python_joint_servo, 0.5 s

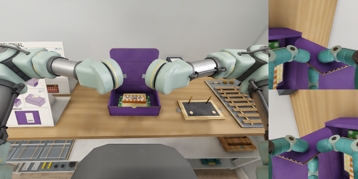R joints 100 26 -90 132 104 -139 15, 519 -108 163, 78 -14 -61, -41 63 -66, 18, tips 0 -17 133, 14 7 132, -16 10 132. L joints 100 26 -90 131 103 -137 13, 520 107 163, 78 13 -62, 42 62 66, 19, tips 0 17 132, 14 -7 132, -17 -9 133. Torso joints 231. Base. Head 0 43. Camera 109 0 473, 73 0 -68, 0 -100 0
right.servo_j([1.747, 0.457, -1.566, 2.298, 1.821, -2.426, 0.255])
right.gripper.move(0.018)
right.move_thumb(0.000, -0.017, 0.133)
right.move_index(0.014, 0.007, 0.132)
right.move_middle(-0.016, 0.010, 0.132)
left.servo_j([1.754, 0.458, -1.571, 2.295, 1.803, -2.395, 0.224])
left.gripper.move(0.019)
left.move_thumb(0.000, 0.017, 0.132)
left.move_index(0.014, -0.007, 0.132)
left.move_middle(-0.017, -0.009, 0.133)
torso.move(0.231)
base.move(0.000, 0.000, 0.000)
head.move(-0.001, 0.743)

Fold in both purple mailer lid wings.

right.gripper.move(0.027)
right.move_thumb(0.000, -0.021, 0.132)
right.move_index(0.019, 0.011, 0.133)
right.move_middle(-0.018, 0.010, 0.133)
left.gripper.move(0.027)
left.move_thumb(0.000, 0.021, 0.132)
left.move_index(0.019, -0.011, 0.133)
left.move_middle(-0.019, -0.011, 0.133)
